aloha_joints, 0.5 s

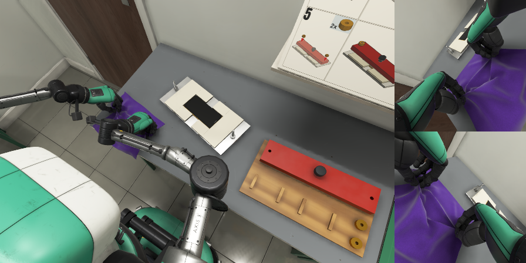R joints 93 -9 -93 90 42 -93 92, 439 199 14, 0 -3 -100, 100 9 0, 0, tips 16 41 122, 21 54 124, 4 54 124, -13 53 122, -28 55 109. L joints 31 110 -37 123 104 -27 -15, 453 353 31, 3 3 -100, -85 52 -1, 0, tips 16 -41 122, 20 -56 125, 4 -55 125, -12 -50 122, -27 -52 109. Torso joints 151. Base. Camera 250 -245 783, 33 31 -89, 52 -85 -10
[0.549, 1.913, -0.642, 2.151, 1.815, -0.472, -0.266, 0.00, 0.016, -0.041, 0.122, 0.020, -0.056, 0.125, 0.004, -0.055, 0.125, -0.012, -0.050, 0.122, -0.027, -0.052, 0.109, 1.626, -0.154, -1.619, 1.569, 0.734, -1.621, 1.614, 0.00, 0.016, 0.041, 0.122, 0.021, 0.054, 0.124, 0.004, 0.054, 0.124, -0.013, 0.053, 0.122, -0.028, 0.055, 0.109, 0.151, 0.000, 0.000, 0.000]

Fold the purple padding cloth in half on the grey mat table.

[0.569, 1.930, -0.636, 2.161, 1.838, -0.489, -0.268, 0.00, 0.017, -0.056, 0.116, 0.020, -0.046, 0.121, 0.004, -0.050, 0.123, -0.012, -0.050, 0.122, -0.027, -0.052, 0.109, 1.643, -0.153, -1.592, 1.577, 0.749, -1.645, 1.600, 0.00, 0.017, 0.053, 0.118, 0.021, 0.048, 0.122, 0.005, 0.049, 0.123, -0.013, 0.051, 0.121, -0.028, 0.053, 0.109, 0.151, 0.000, 0.000, 0.000]
